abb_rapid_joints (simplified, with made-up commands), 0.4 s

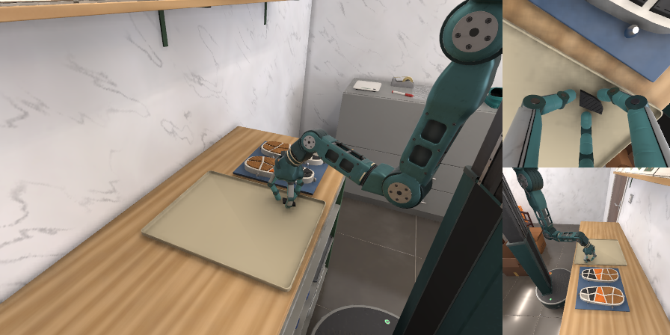R joints 38 0 104 13 -66 160, 380 -208 19, 0 0 -100, -94 34 0, 39, tips 0 -27 152, 25 14 153, -24 14 152. Torso joints 750. Base. Camera 416 602 622, 9 -85 -51, -99 -11 1
MoveAbsJ [38.3,-0.1,103.6,13.0,-65.5,160.0], v10, fine, tool0;
g_MoveTo 39.2;
Set_thumb [0.0,-27.5,152.3];
Set_index [24.7,14.2,152.6];
Set_middle [-24.0,13.8,152.3];
Set_torso [749.9];
Set_base [0.0,0.0,0.0];

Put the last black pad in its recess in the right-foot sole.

MoveAbsJ [38.2,0.0,102.7,13.1,-64.7,159.9], v10, fine, tool0;
g_MoveTo 31.4;
Set_thumb [0.0,-23.5,152.3];
Set_index [20.4,12.1,152.3];
Set_middle [-19.9,11.8,152.1];
Set_base [0.1,0.0,0.0];
